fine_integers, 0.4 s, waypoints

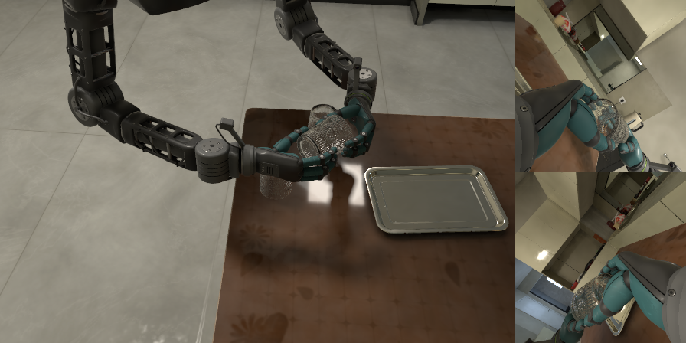R 492 -40 960, 7 100 0, 100 -7 1, 74, tips 15 -4 125, 21 85 126, 4 86 126, -13 80 121. L 491 13 953, -6 -100 3, -100 6 0, 71, tips 15 -2 124, 21 -89 125, 4 -89 125, -12 -83 122. Base. Camera 950 -602 1623, -53 45 -72, 65 76 0
49176,-4006,96035,-12582,-11818,-12705,7373,1451,-361,12491,2106,8450,12568,368,8572,12568,-1288,8014,12149,49053,1322,95346,11483,-12123,11805,7135,1479,-248,12443,2125,-8888,12548,351,-8877,12543,-1238,-8315,12153,0,0,0

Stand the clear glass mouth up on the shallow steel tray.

49161,-4255,96023,-12576,-11829,-12697,9284,1496,-712,12440,2107,10019,12510,363,10051,12488,-1237,10059,12061,49096,1628,95444,11470,-12117,11808,5660,1664,-3146,12247,2047,-6998,12415,404,-7779,12412,-1236,-7913,12153,-15,-11,0
